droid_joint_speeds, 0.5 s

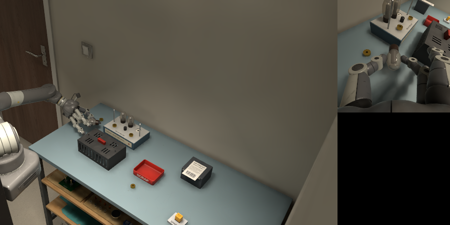R joints -59 102 -76 68 10 75 152, 699 30 54, 14 -86 -49, -95 -26 19, 34, tips 0 -30 175, 30 95 176, 0 27 178, -30 97 176. Torso joints 873. Base. Camera -629 -861 1272, 77 25 -58, 37 -93 9

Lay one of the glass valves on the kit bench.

[0.05, 0.01, 0.12, -0.10, -0.11, -0.02, 0.14, 0.88, 0.000, 0.000, 0.000, 0.000, 0.000, 0.000, 0.000, 0.000, 0.000, 0.000, 0.000, 0.000, -0.001, 0.000, 0.000, 0.000]
